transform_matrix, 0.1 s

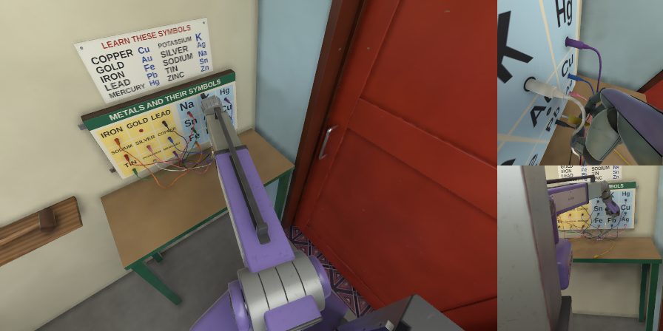R 719 -349 182, 48 22 -85, -18 -93 -34, 0, tips 17 37 104, 20 58 104, 7 32 71, -8 28 65, -17 31 57. Base. Camera 13 115 855, 48 -46 -74, -69 -72 0
matrix: 0.858 -0.176 0.482 0.719 -0.311 -0.925 0.216 -0.349 0.408 -0.335 -0.849 0.182; gripper: 0.000; thumb: 0.017 0.037 0.104; index: 0.020 0.058 0.104; middle: 0.007 0.032 0.071; ring: -0.008 0.028 0.065; little: -0.017 0.031 0.057
base: 0.000 0.000 0.000

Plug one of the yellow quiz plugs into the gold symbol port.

matrix: 0.857 -0.175 0.485 0.733 -0.311 -0.926 0.215 -0.352 0.411 -0.335 -0.848 0.182; thumb: 0.018 0.045 0.099; index: 0.021 0.048 0.099; ring: -0.008 0.028 0.064; little: -0.016 0.031 0.058
